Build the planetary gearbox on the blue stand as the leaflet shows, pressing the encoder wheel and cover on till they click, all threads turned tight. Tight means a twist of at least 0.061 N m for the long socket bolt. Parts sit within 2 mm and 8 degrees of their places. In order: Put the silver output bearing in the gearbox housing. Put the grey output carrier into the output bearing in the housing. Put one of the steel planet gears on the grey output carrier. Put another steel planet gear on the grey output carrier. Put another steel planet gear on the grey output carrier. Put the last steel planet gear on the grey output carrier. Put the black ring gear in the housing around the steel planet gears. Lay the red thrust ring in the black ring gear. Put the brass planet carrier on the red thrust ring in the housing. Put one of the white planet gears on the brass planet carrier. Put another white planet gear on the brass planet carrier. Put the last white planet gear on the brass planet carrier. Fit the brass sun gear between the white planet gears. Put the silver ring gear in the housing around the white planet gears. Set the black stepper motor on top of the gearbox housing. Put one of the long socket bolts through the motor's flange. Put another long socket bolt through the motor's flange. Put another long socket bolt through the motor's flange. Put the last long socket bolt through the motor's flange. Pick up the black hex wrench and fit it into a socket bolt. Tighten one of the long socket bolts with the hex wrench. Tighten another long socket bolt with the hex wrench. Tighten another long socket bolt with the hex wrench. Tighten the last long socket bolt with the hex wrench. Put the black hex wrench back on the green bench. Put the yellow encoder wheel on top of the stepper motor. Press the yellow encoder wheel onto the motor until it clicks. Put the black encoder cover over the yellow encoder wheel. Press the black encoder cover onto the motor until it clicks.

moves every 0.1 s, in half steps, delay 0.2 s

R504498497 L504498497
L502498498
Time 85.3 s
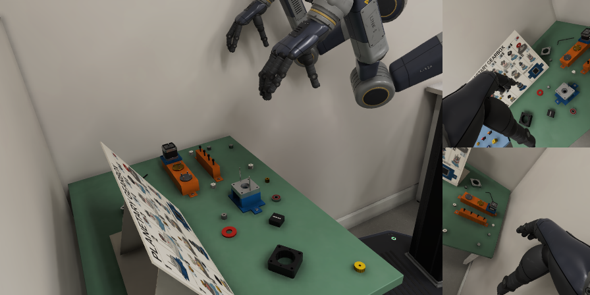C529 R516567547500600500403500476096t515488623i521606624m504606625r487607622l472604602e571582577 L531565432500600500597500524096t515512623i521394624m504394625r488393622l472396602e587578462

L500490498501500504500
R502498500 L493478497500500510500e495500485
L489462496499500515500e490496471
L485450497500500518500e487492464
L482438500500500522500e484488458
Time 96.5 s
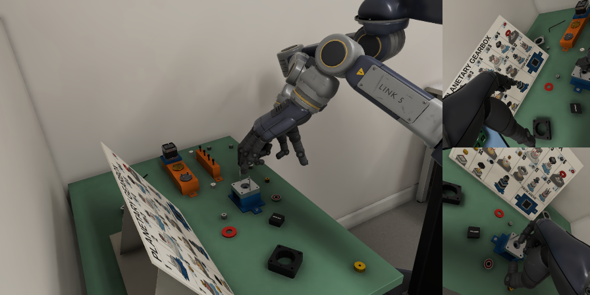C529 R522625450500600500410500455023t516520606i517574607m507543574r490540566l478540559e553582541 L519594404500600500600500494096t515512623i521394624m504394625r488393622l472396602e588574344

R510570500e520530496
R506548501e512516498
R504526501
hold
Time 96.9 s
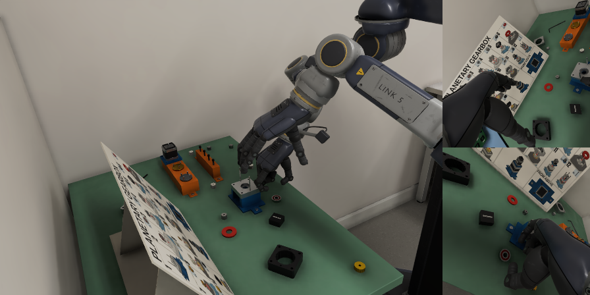C529 R524645450500600500410500455024t516519606i516575608m506544574r490540566l478540560e560592541 L519594404500600500600500494096t515512623i521394624m504394625r488393622l472396602e588574344

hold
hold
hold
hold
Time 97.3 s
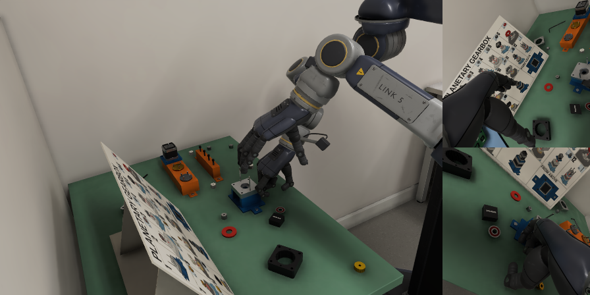C529 R524648450500600500410500456024t516519606i516575608m506544574r490540566l478540560e561593541 L519594404500600500600500494096t515512623i521394624m504394625r488393622l472396602e588574344

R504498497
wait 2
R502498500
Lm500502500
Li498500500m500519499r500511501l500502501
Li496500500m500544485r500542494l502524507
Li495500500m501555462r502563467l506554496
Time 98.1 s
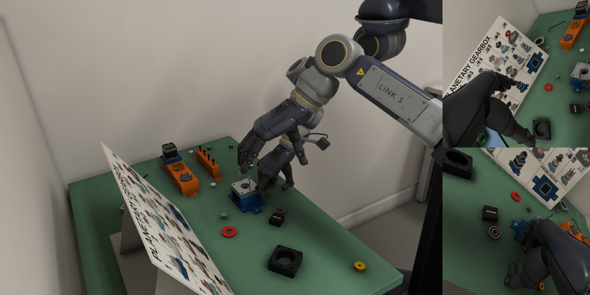C529 R525648450500600500410500455024t516519606i516575608m506544574r490540566l478540560e561593540 L519594404500600500600500494096t515512623i521394624m504394625r488393622l472396602e588574344

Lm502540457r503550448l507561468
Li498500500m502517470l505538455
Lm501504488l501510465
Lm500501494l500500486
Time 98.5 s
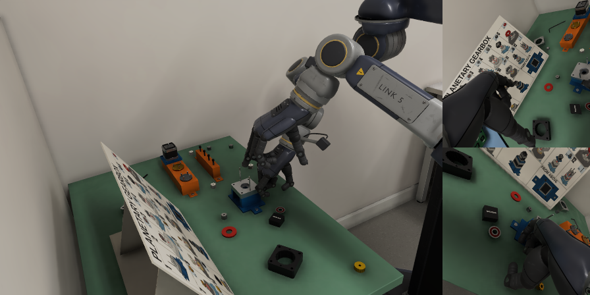C529 R524648450500600500410500455024t516519606i516575608m506544574r490540566l478540560e561593540 L519594404500600500600500494073t515512623i516396624m505453591r489457590l477451597e588574344

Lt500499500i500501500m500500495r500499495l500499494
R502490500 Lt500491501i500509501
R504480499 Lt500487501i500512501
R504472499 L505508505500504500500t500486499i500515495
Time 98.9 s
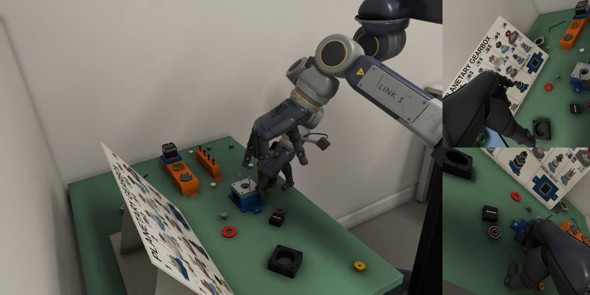C529 R524648450500600500410500456024t516519606i516575608m506544574r490540566l478540560e561593540 L519594404500600500600500494071t515512623i515395624m506457576r490460569l479462562e588574344

R502470500 L507522513500508500500t500488494i500514489
R502468500 L507542525500512500500t500487486i500514484
R502468500 L509564537500518502500t501489485i501511488
R499468504500498500500 L511580547500522502500t501490489i501503494
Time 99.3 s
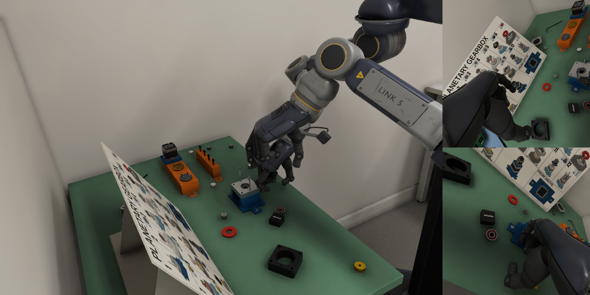C529 R525643450500600500410500456024t516519606i516575608m506544574r490540566l478540560e560592541 L519596405500600500600500492044t515495622i515415620m506457574r490460566l479461560e589576345

R494468509500494500500 L514588550500524500500t500495494i500502498e511546512
R480468524500486500500 L514590552500526500500t500497498e511542512
R467466541500476500500 L512590553500526500500t500498499i500503499e509542517
R456464554500468500500 L512590553502526500500t500495499i500505499m500500498r500500498l500499498e510542520
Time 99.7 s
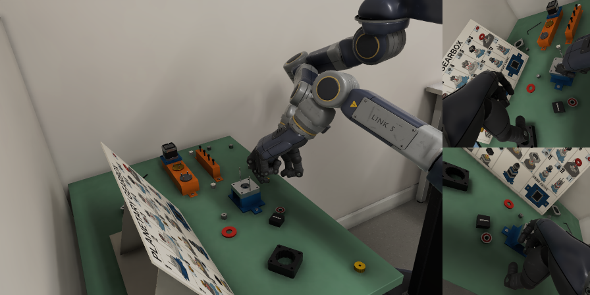C529 R524636451500600500411500454024t516519606i516575608m506544574r490540566l478540560e559588542 L521613415500600500597500476027t516482607i516424608m506457574r490460566l479461560e590585347

R452462554500464500500 L514590552502526502500t500499500i500501500m500500499r500500499l500499500e511542522
R451464552500464500500 L514588548500524502500t500501500m500500501r500500501e509538523
R452466548500464500500 L513582544500522502500i500498501m500500501r500500501e503530524
R447464549498466500500 L509564537500518502500
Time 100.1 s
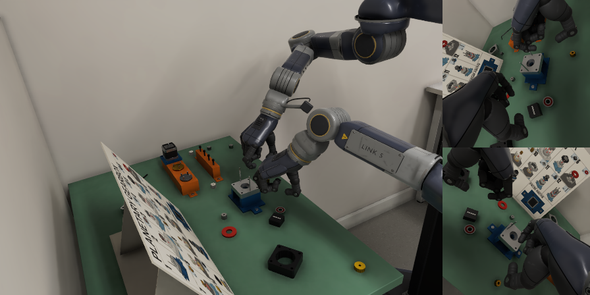C529 R515629462500600501424501435024t516519606i516575608m506544574r490540566l478540560e564570551 L523633427500600500590500457021t516478606i517428607m506456573r490460565l478461559e592594352

R441462552498468500500 L507544525500512500500i500499500
R435462554500466500500 L507522513500506500500
R430464550500464500500
R431466544500462500500 L502500500
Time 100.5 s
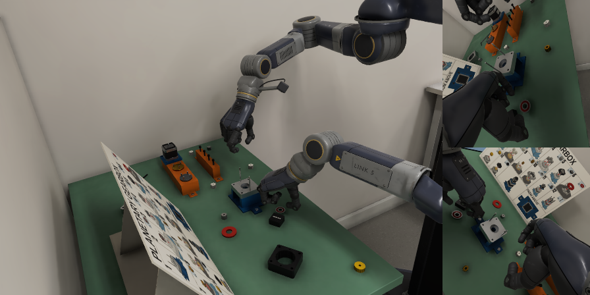C529 R502621473500600500442500418024t516519606i516575608m506544574r490540566l478540560e566562553 L525647435500600499584500445024t516480606i517426608m506457574r490460566l478460560e592599356

R434470539500462502500e447502470
R440474536500466502500
R446474535500472500500
R457478531500478500500
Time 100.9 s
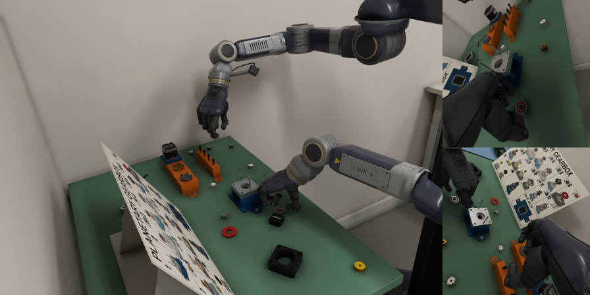C529 R487614483500600500467500406024t516519606i516575608m506544574r490540566l478540560e558565549 L525649435500600500583500445024t516480606i517425607m506457574r490460566l478460560e592600357

R469484527502484502500
R483488516502490502500
hold
R502498502
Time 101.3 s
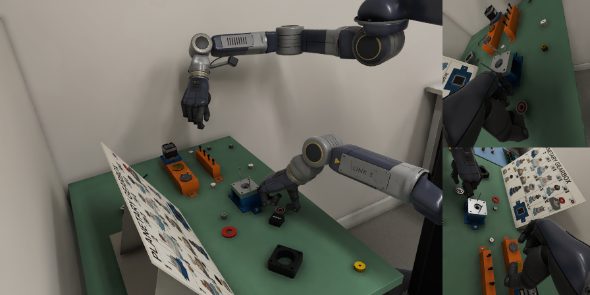C529 R476610490500600500484500401024t516519606i516575608m506544574r490540566l478540560e549564542 L525648435500600500583500445024t516480606i517425607m506457574r490460566l478460560e592600357

hold
hold
hold
L502498498
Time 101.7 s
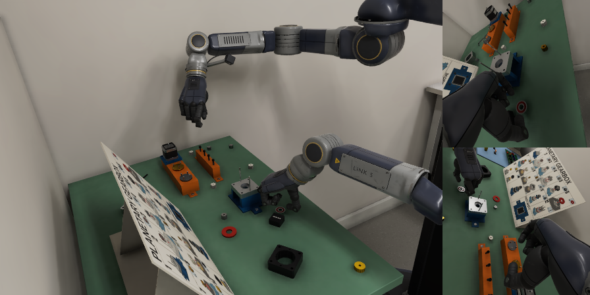C529 R475609491500600500485500401024t516519606i516575608m506544574r490540566l478540560e548564542 L525648435500600500583500445024t516480606i517425607m506457574r490460566l478460560e592600357

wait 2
L502500500
L502510500
L504522499502502500500
L504526499
L502522500
